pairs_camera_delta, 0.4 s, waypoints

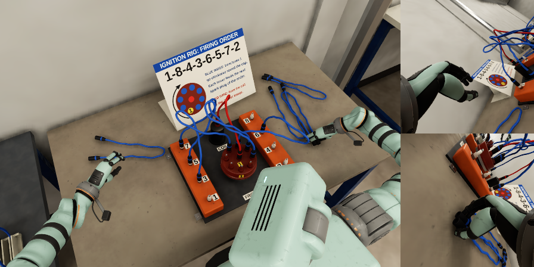R 471 27 1221, -8 36 93, -99 6 -11, 34, tips 12 12 104, 20 58 106, 6 59 105. L -253 94 926, 32 -20 93, -27 92 29, 22, tips 13 -22 105, 20 -57 105, 5 -57 105. Base. Camera 1052, -3 -56 -83

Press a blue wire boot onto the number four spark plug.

R: position x=+0 y=-2 z=-4 rotation rx=+0.1 ry=+0.1 rz=+0.0 grip=+6 thumb thumb_x=+1 thumb_y=-4 thumb_z=+0 index index_x=+0 index_y=+1 index_z=+0 middle middle_x=+0 middle_y=+1 middle_z=+0 | L: position x=+0 y=+0 z=+0 thumb thumb_x=+0 thumb_y=+0 thumb_z=+0 index index_x=+0 index_y=+0 index_z=+0 middle middle_x=+0 middle_y=+0 middle_z=+0 | base forward=+0 left=+0 turn_left=+0.0
